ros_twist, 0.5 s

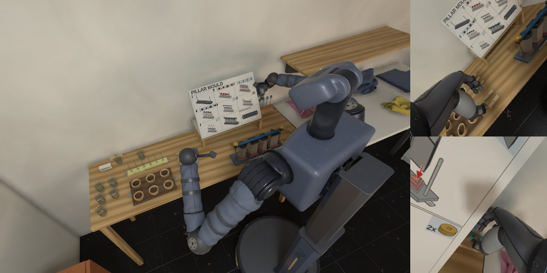R 675 -400 168, 0 0 -100, 94 -34 0, 24, tips 15 27 124, 23 66 126, 6 66 125, -10 40 66, -22 39 60. L 430 268 217, 0 0 -100, -87 50 0, 31, tips 16 -24 124, 24 -70 125, 7 -70 125, -10 -40 66, -22 -39 59. Base. Camera -176 536 1097, 60 -34 -72, -56 -83 -8

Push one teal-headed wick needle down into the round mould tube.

right_twist: {linear: {x: 0.000, y: -0.003, z: -0.049}, angular: {x: 0.00, y: 0.00, z: 0.00}}
right_gripper: {position: 0.024}
right_thumb: {thumb_x: 0.000, thumb_y: 0.000, thumb_z: 0.000}
right_index: {index_x: 0.000, index_y: 0.000, index_z: 0.000}
right_middle: {middle_x: 0.000, middle_y: 0.000, middle_z: 0.000}
right_ring: {ring_x: 0.000, ring_y: 0.000, ring_z: 0.000}
right_little: {little_x: 0.000, little_y: 0.000, little_z: 0.000}
left_twist: {linear: {x: 0.000, y: 0.000, z: 0.000}, angular: {x: 0.00, y: 0.00, z: 0.00}}
left_gripper: {position: 0.031}
left_thumb: {thumb_x: 0.000, thumb_y: 0.000, thumb_z: 0.000}
left_index: {index_x: 0.000, index_y: 0.000, index_z: 0.000}
left_middle: {middle_x: 0.000, middle_y: 0.000, middle_z: 0.000}
left_ring: {ring_x: 0.000, ring_y: 0.000, ring_z: 0.000}
left_little: {little_x: 0.000, little_y: 0.000, little_z: 0.000}
cmd_vel: {linear: {x: 0.000, y: 0.000}, angular: {z: 0.000}}
